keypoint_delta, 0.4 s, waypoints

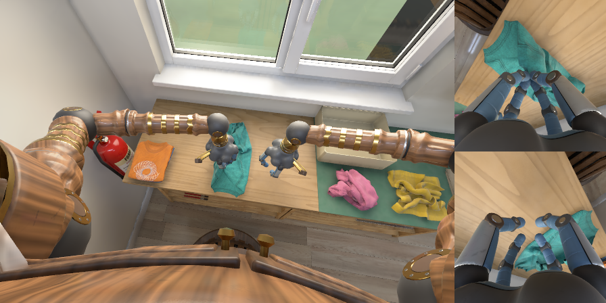R 210 857 383, -11 99 2, -98 -11 16, 37, tips 0 -28 179, 29 0 179, 0 28 179, -29 0 179. L -14 846 399, 7 100 -1, -98 7 16, 2, tips 0 11 180, 11 -3 180, 1 -11 181, -14 -1 180. Base. Camera 1790, 0 88 47, 100 0 0

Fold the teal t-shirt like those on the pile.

R494500500496500501504500499i499500500m500500500r500500500 L493498500506500499498500501t500471480i460503468m499540467r541501469 B500500500
